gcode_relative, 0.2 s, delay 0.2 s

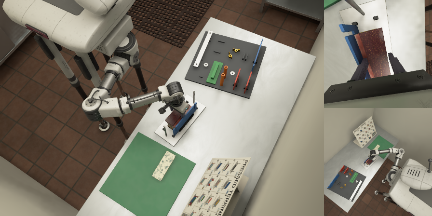R 591 -97 81, 0 1 -100, -99 12 0, 56. Base. Camera 964 -615 1416, -30 33 -89, 85 53 -9

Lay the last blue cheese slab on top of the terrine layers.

G91 G1 X1.2 Y-0.2 Z3.1 A-0.9 B-6.2 C-0.2 S56.0
